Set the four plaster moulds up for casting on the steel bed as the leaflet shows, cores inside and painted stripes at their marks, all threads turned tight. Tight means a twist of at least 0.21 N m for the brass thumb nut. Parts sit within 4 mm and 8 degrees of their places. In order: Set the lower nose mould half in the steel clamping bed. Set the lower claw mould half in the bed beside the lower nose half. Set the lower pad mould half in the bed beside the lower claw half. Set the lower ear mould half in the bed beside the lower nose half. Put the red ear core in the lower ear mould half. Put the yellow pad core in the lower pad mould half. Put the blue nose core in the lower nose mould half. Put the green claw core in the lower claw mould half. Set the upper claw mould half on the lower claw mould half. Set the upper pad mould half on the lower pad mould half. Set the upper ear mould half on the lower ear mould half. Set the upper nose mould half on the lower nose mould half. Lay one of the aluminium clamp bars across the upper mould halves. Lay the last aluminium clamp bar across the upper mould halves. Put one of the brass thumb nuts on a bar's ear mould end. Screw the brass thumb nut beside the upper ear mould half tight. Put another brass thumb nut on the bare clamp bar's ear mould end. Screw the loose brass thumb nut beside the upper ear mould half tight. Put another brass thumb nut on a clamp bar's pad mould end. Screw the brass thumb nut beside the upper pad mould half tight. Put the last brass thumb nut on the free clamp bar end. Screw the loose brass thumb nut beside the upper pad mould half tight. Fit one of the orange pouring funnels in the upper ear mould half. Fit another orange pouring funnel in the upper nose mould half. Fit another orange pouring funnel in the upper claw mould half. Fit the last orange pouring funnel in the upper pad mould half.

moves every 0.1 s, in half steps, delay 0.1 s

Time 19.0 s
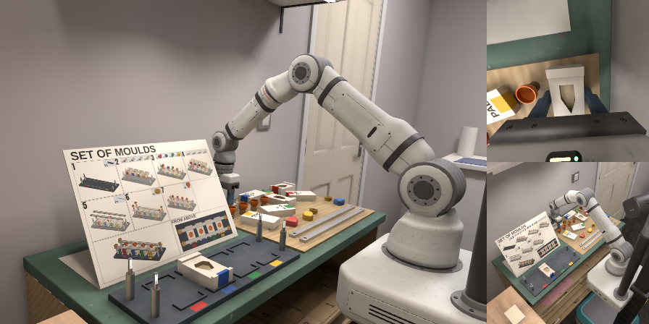C511 R489601546500600500427500569064e544488496

R500500500500500500488
hold
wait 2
R500496500
R500478500500500500493
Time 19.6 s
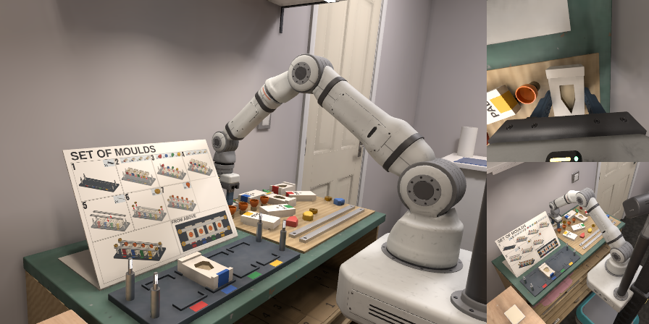C511 R489601546500600500427500569058e544488496

R502452498500500500504
R513422489500506500500
R526402476500512500500
R548402452500522500500
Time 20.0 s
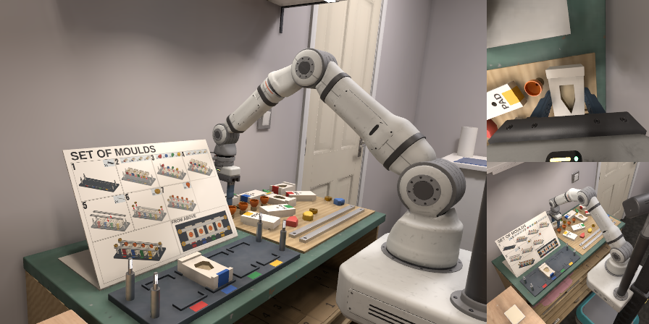C511 R489592545500600500429500570058e547483493

R568414430500532500500
R578434410500542498500
R577450400498548498500
R570466388498552498500
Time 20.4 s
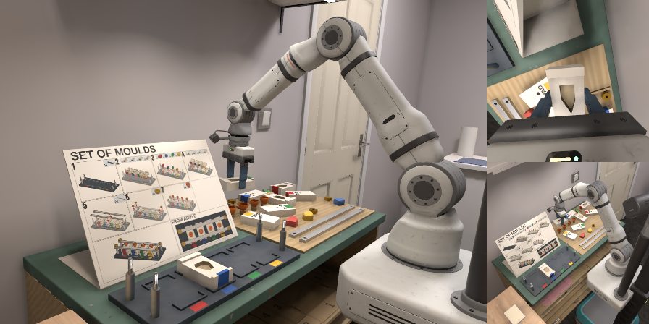C511 R502574532500600500446499584058e560466480

R562478379498556500500
R549490372498558500500
R533500368498558500500
R514510365498558498500
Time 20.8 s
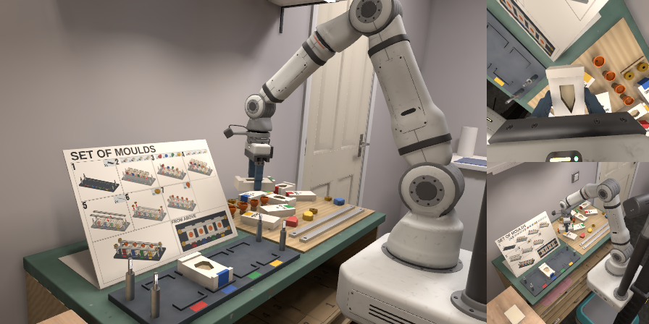C511 R515570507500600500482500598058e574454464

R500518361498558498500
R481528366498558500500
R469536369498554500500
R456544376498550500500
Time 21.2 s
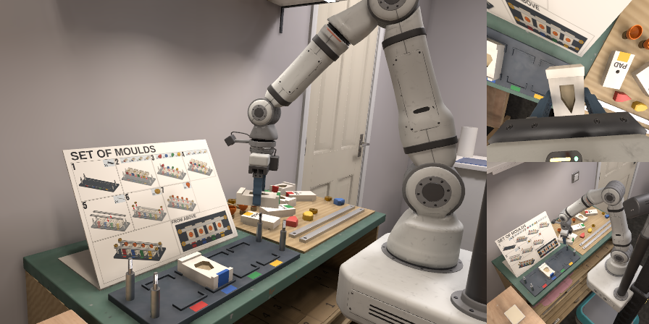C511 R515573480500600500524500597058e577451453

R450552383500548500500
R447562397500542500500
R451570414498534502500
R465568443498522502500
